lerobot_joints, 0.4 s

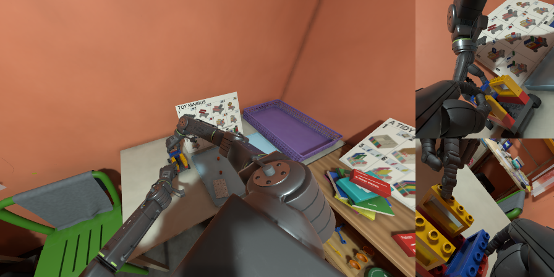R joints 45 40 -39 52 90 -67 -84, 590 -337 823, 12 -3 -99, 34 94 1, 16, tips 12 19 104, 13 58 105, 5 37 53, -8 36 47, -18 35 43. L joints 43 -5 -84 69 -12 -32 63, 483 -246 822, 33 -35 -88, -61 64 -48, 0, tips 28 -66 79, 24 -92 102, 4 -34 54, -8 -32 49, -18 -31 46. Torso joints 752. Base. Head -50 44. Camera 106 -65 1427, 47 -55 -69, -76 -65 0
{"right_j1.pos": 45.0, "right_j2.pos": 40.4, "right_j3.pos": -39.0, "right_j4.pos": 51.8, "right_j5.pos": 90.4, "right_j6.pos": -67.3, "right_j7.pos": -83.8, "right_grip.pos": 20, "right_thumb_x.pos": 11.8, "right_thumb_y.pos": 19.0, "right_thumb_z.pos": 104.0, "right_index_x.pos": 12.9, "right_index_y.pos": 58.2, "right_index_z.pos": 105.1, "right_middle_x.pos": 5.5, "right_middle_y.pos": 37.5, "right_middle_z.pos": 53.2, "right_ring_x.pos": -8.2, "right_ring_y.pos": 35.9, "right_ring_z.pos": 47.2, "right_little_x.pos": -18.3, "right_little_y.pos": 35.0, "right_little_z.pos": 42.9, "left_j1.pos": 42.8, "left_j2.pos": -4.5, "left_j3.pos": -83.6, "left_j4.pos": 69.5, "left_j5.pos": -12.2, "left_j6.pos": -31.6, "left_j7.pos": 62.7, "left_grip.pos": 0, "left_thumb_x.pos": 27.8, "left_thumb_y.pos": -65.8, "left_thumb_z.pos": 79.1, "left_index_x.pos": 23.8, "left_index_y.pos": -92.1, "left_index_z.pos": 101.8, "left_middle_x.pos": 4.3, "left_middle_y.pos": -34.1, "left_middle_z.pos": 53.5, "left_ring_x.pos": -8.5, "left_ring_y.pos": -31.8, "left_ring_z.pos": 49.3, "left_little_x.pos": -18.3, "left_little_y.pos": -31.4, "left_little_z.pos": 46.1, "t1.pos": 752.2, "forward.pos": 0.0, "left.pos": 0.0, "turn_left.pos": 0.0, "pan.pos": -49.7, "tilt.pos": 43.6}

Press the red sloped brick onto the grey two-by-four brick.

{"right_j1.pos": 44.1, "right_j2.pos": 40.4, "right_j3.pos": -38.7, "right_j4.pos": 52.2, "right_j5.pos": 90.5, "right_j6.pos": -66.1, "right_j7.pos": -84.3, "right_grip.pos": 1, "right_thumb_x.pos": 12.9, "right_thumb_y.pos": 31.2, "right_thumb_z.pos": 101.1, "right_index_x.pos": 14.4, "right_index_y.pos": 46.0, "right_index_z.pos": 102.0, "right_middle_x.pos": 5.5, "right_middle_y.pos": 37.4, "right_middle_z.pos": 53.6, "right_ring_x.pos": -8.2, "right_ring_y.pos": 36.1, "right_ring_z.pos": 46.9, "right_little_x.pos": -17.8, "right_little_y.pos": 34.2, "right_little_z.pos": 43.4, "left_j1.pos": 43.0, "left_j2.pos": -4.7, "left_j3.pos": -83.8, "left_j4.pos": 68.9, "left_j5.pos": -11.5, "left_j6.pos": -31.8, "left_j7.pos": 62.4, "left_grip.pos": 0, "left_thumb_x.pos": 27.8, "left_thumb_y.pos": -66.2, "left_thumb_z.pos": 79.6, "left_index_x.pos": 22.3, "left_index_y.pos": -83.5, "left_index_z.pos": 104.9, "left_middle_x.pos": 4.3, "left_middle_y.pos": -34.1, "left_middle_z.pos": 53.4, "left_ring_x.pos": -8.3, "left_ring_y.pos": -31.5, "left_ring_z.pos": 49.4, "left_little_x.pos": -18.1, "left_little_y.pos": -31.5, "left_little_z.pos": 46.0, "t1.pos": 752.0, "forward.pos": -0.1, "left.pos": 0.0, "turn_left.pos": 0.0, "pan.pos": -49.7, "tilt.pos": 43.6}
